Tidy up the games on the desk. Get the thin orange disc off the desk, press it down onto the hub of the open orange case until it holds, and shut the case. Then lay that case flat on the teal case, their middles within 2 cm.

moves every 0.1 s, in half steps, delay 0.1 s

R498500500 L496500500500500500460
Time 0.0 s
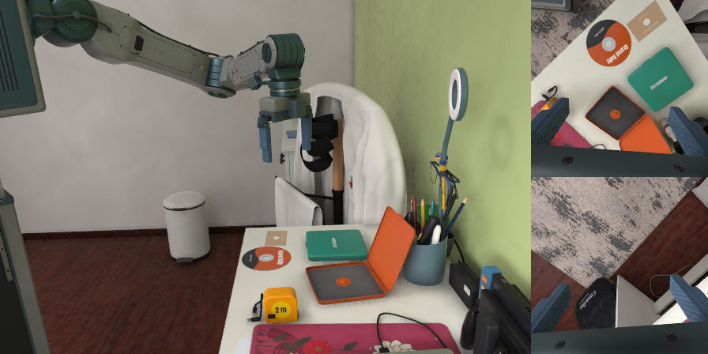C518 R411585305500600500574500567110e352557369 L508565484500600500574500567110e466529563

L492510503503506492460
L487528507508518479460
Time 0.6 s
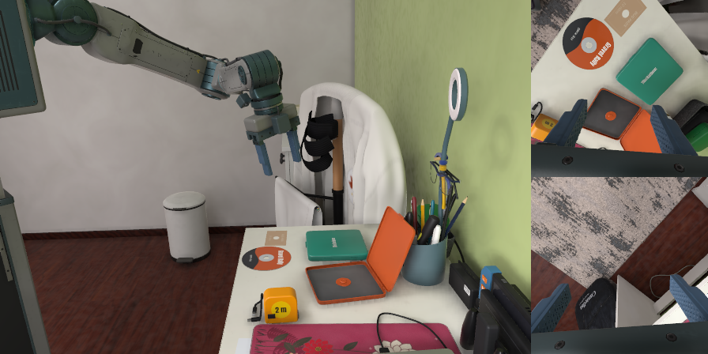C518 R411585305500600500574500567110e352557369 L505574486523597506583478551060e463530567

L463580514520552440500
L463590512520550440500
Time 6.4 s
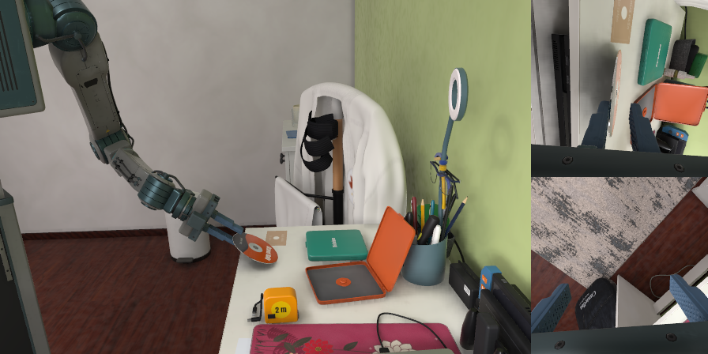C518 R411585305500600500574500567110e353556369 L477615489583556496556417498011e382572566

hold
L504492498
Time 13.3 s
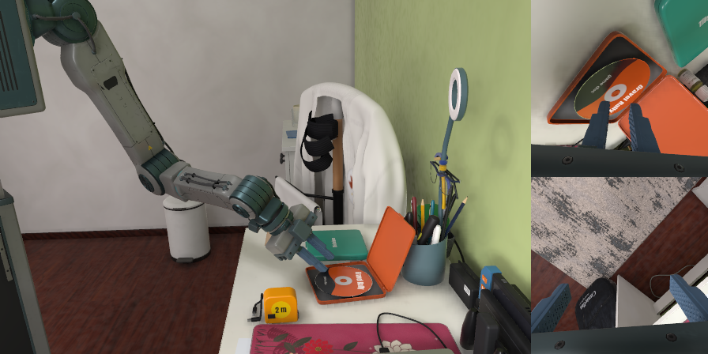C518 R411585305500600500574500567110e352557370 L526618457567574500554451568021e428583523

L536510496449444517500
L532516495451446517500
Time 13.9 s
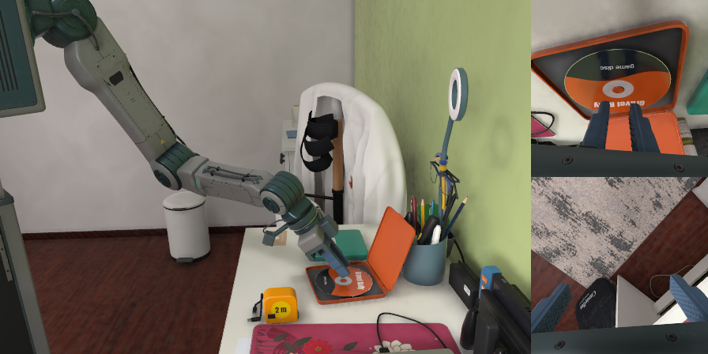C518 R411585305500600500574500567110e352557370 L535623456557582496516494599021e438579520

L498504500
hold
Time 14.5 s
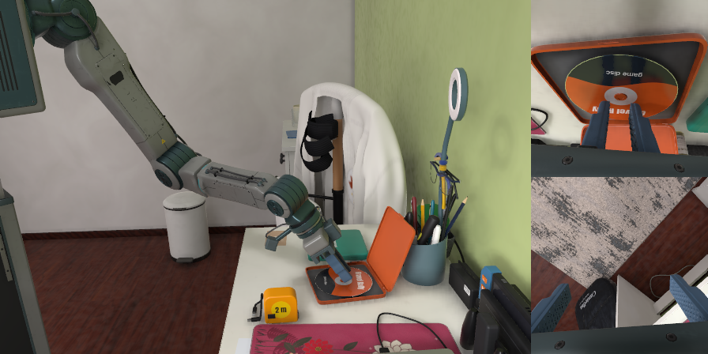C518 R411585305500600500574500567110e352557370 L536625456555583495510500600021e438578520

L494512503
L494514503
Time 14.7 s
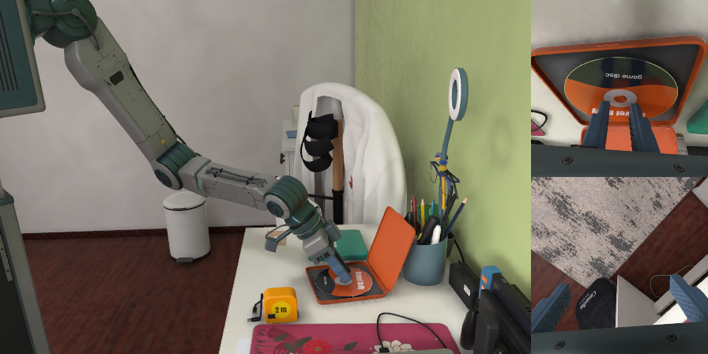C518 R411585305500600500574500567110e352557370 L535626456555583495510500600021e438578520

L494514501
L496516500
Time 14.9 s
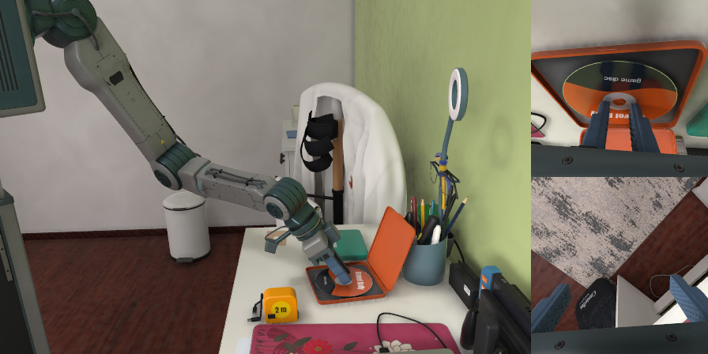C518 R411585305500600500574500567110e352557370 L535627456556583495510500600021e438579520

L494522501
L494526501
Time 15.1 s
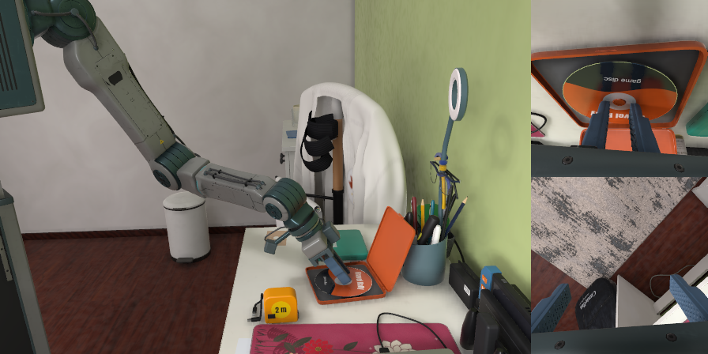C518 R410585305500600500574500567110e352557370 L535627456556582494510500600021e437579520

L494532503
L494536503
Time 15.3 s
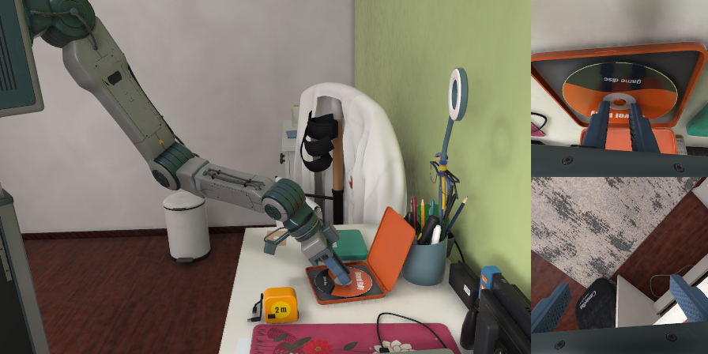C518 R410585305500600500574500567110e352556370 L535627456557582494510500600021e437579520

L494540503
L494544503
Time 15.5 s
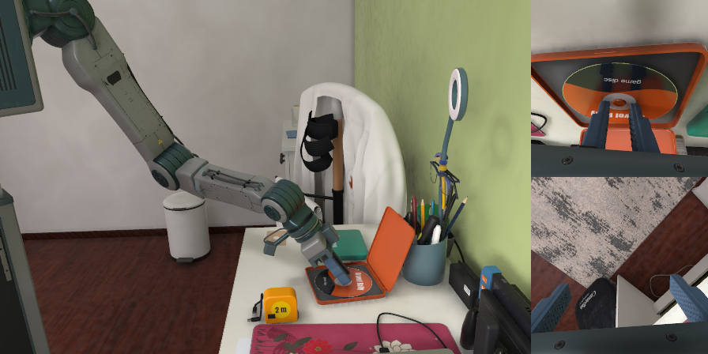C518 R410585305500600500574500567110e352556369 L535627456558582494510500600021e437579520

L492548503
L504508500500500502500
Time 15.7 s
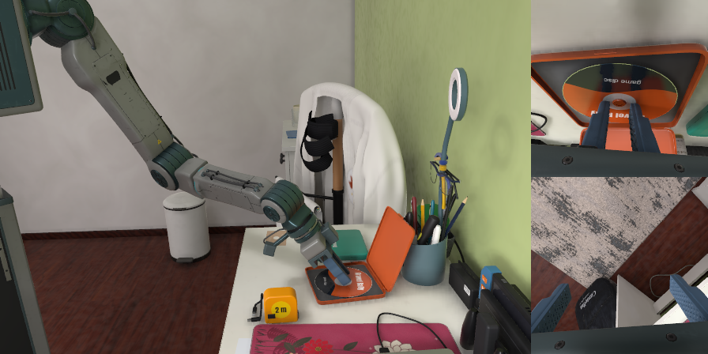C518 R410584305500600500574500567110e353556369 L535627456558581494510500600021e437579519

L500508500500500504500
hold
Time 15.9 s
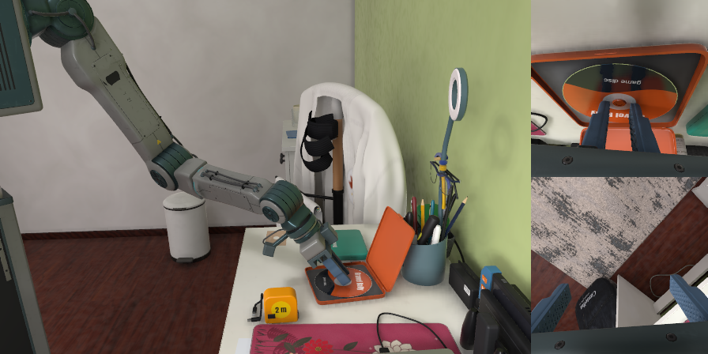C518 R410585305500600500575500567110e352556369 L535627456558581494510500600021e436579519

L500508502500500504500
hold
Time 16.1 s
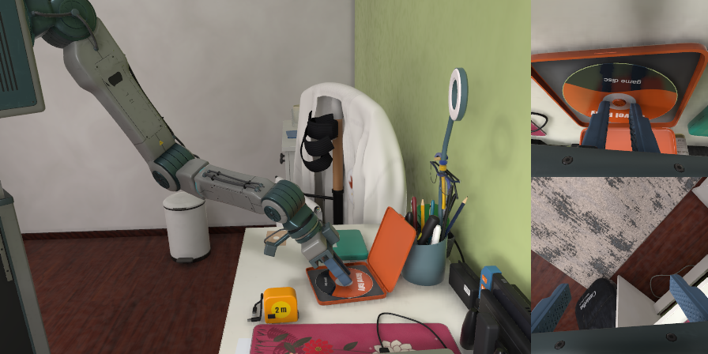C518 R411585305500600500575500567110e352557369 L535627455558581494510500600021e437579520

hold
L498486502500500504516
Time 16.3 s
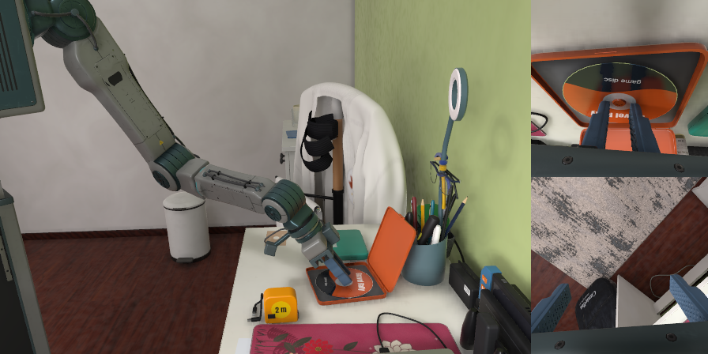C518 R410585305500600500574500567110e352557369 L535627455557582494510500600021e437579520

L504460502501498506500
R498502500 L528430501501494506500
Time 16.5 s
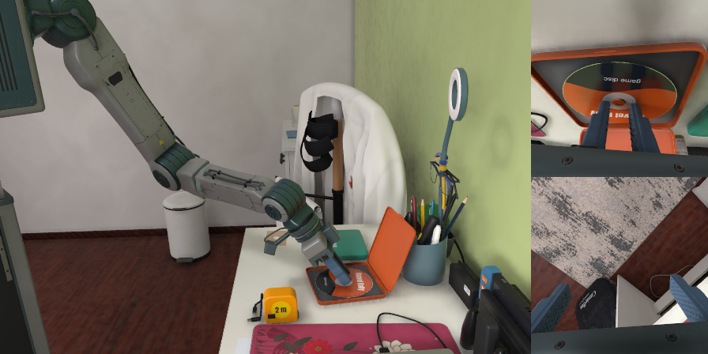C518 R411585305500600500574500567110e352557369 L535626456556582495510500600021e437579520

L549414503500488504500
L565408508500484504500
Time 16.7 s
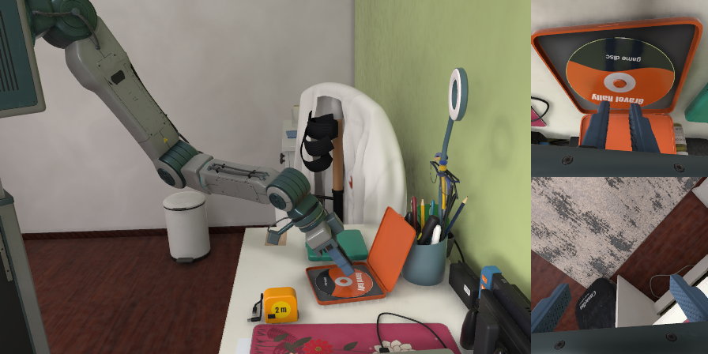C518 R411585305500600500574500567110e352557370 L538620456555583496508500600023e440577520

L569408507501484506500
R498502500 L573406509501484506500
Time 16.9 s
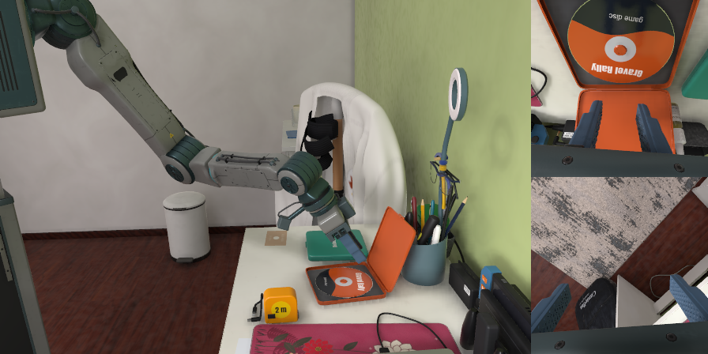C518 R410585305500600500574500567110e352557369 L544612456554584498503500600037e445574518

L571408509501484506500
L571410509500484504500
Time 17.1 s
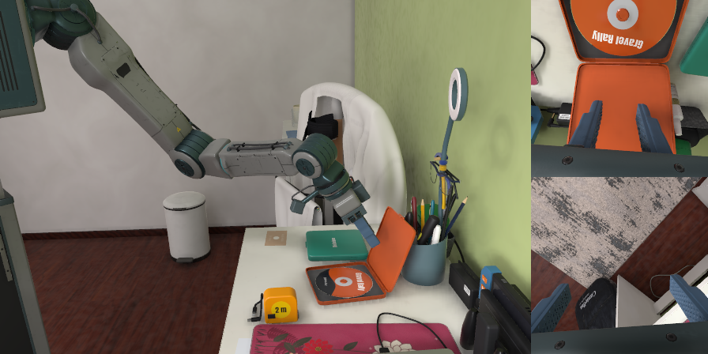C518 R411585305500600500574500567110e352557369 L551604457552585501498500600037e452570516

L569420509498486504500
L563452508500490502500
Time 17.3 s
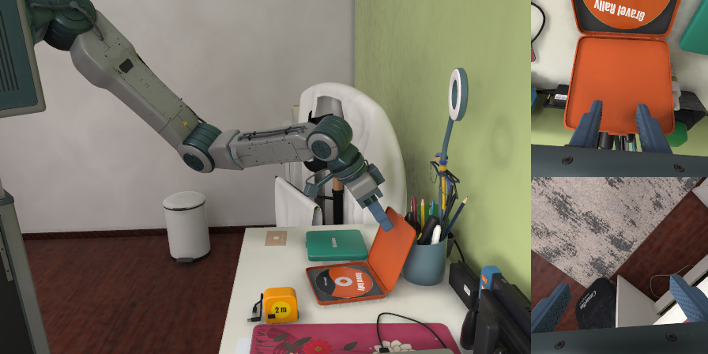C518 R411585305500600500574500567110e352557369 L557596458551586504493500600037e458566513

L551488507500494502500
L528516503
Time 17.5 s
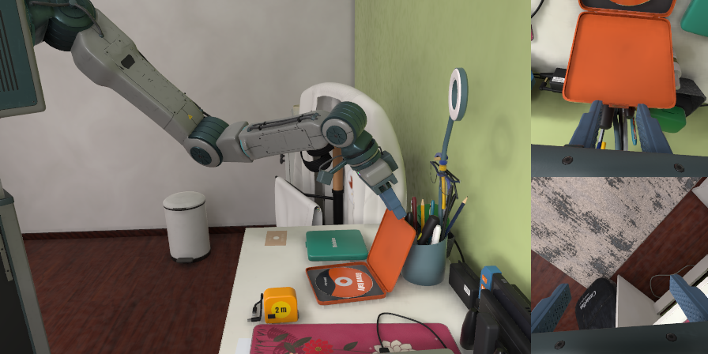C518 R411585305500600500574500567110e352557370 L563592459550587505490500600037e462562510

L508520501
L498514500
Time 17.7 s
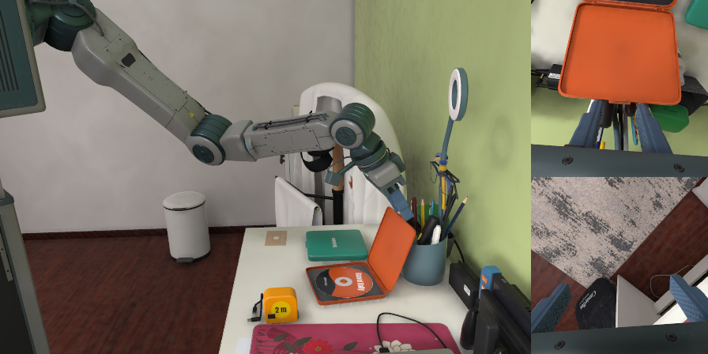C518 R411585305500600500574500567110e352557370 L566593459549587505490500599037e464560507

L494506501
hold
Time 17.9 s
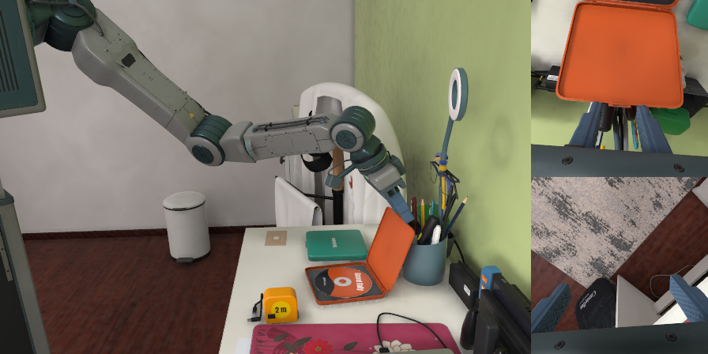C518 R411585305500600500574500567110e352557370 L565594459550587505490500599037e464560507

hold
hold
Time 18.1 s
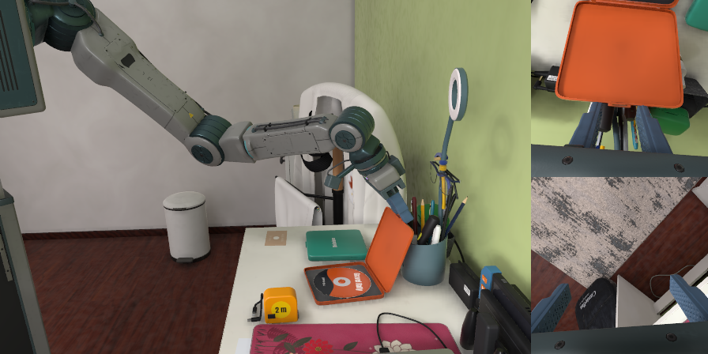C518 R410585305500600500574500567110e352557370 L565594459550587505490500599037e464560507

hold
hold
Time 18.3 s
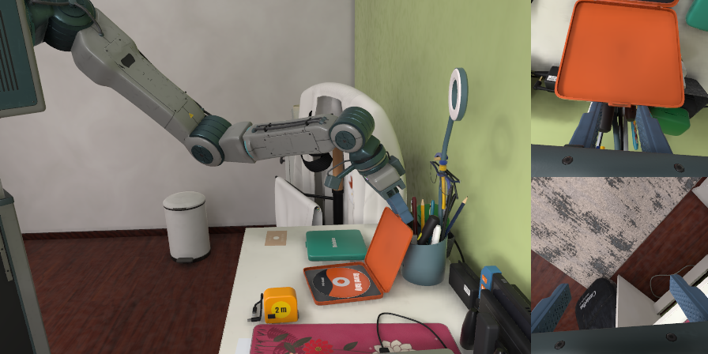C518 R411585305500600500574500567110e352557369 L565595459550587505490500599037e464560507

L494498501
L490496499
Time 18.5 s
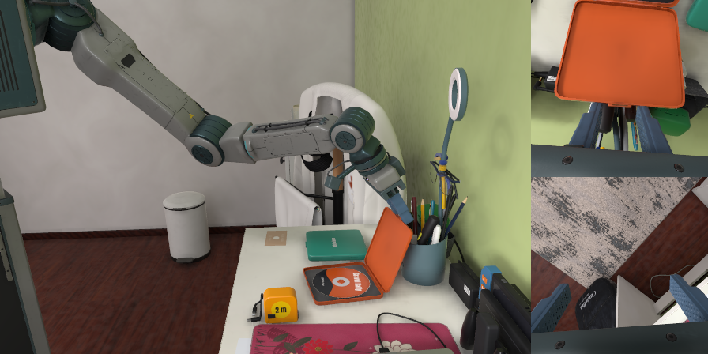C518 R411585305500600500574500567110e352557369 L565595459550587505490500599037e464560507

hold
hold
